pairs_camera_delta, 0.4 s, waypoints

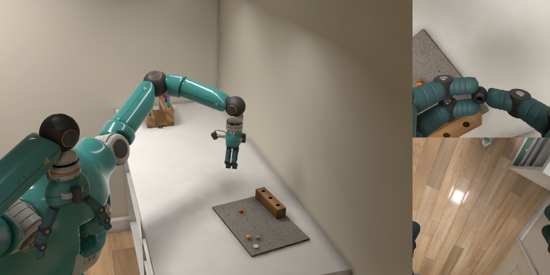R -273 203 984, -1 90 43, 72 -30 63, 126, tips 0 -75 146, 12 74 147, -12 74 147. L 99 104 1755, -1 91 42, 24 -41 88, 5, tips 0 13 129, 12 -11 130, -12 -9 130. Base. Camera 1772, 0 -90 -43

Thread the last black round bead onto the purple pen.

R: position x=+0 y=+0 z=+0 | L: position x=-19 y=-21 z=+29 rotation rx=+0.0 ry=+0.1 rz=+0.2 grip=-5 thumb thumb_x=+0 thumb_y=-2 thumb_z=-1 index index_x=+0 index_y=+3 index_z=-1 middle middle_x=+0 middle_y=+2 middle_z=-1 | base forward=+0 left=+0 turn_left=+0.0
